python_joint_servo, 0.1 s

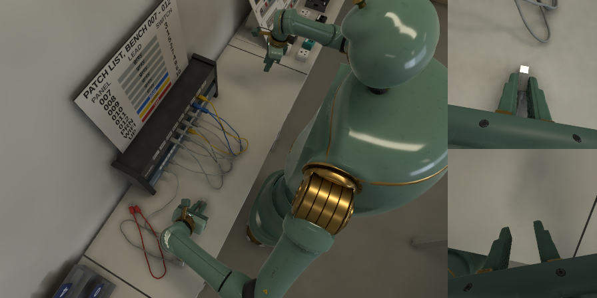R joints 17 46 -12 129 105 -137 66, 376 -298 156, 16 8 -98, 42 -91 0, 33. L joints 1 46 -9 92 117 -91 -62, 353 298 18, 3 -70 -71, -100 -5 1, 14. Torso joints 374. Base. Camera 165 437 998, 21 -35 -91, -88 -47 -2
right.servo_j([0.289, 0.811, -0.212, 2.249, 1.834, -2.391, 1.146])
right.gripper.move(0.033)
left.servo_j([0.019, 0.806, -0.163, 1.609, 2.048, -1.581, -1.079])
left.gripper.move(0.014)
torso.move(0.374)
base.move(0.000, 0.000, 0.000)

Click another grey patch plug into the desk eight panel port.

right.servo_j([0.290, 0.813, -0.212, 2.251, 1.837, -2.391, 1.148])
left.servo_j([-0.003, 0.876, -0.127, 1.726, 2.096, -1.586, -0.975])
left.gripper.move(0.000)
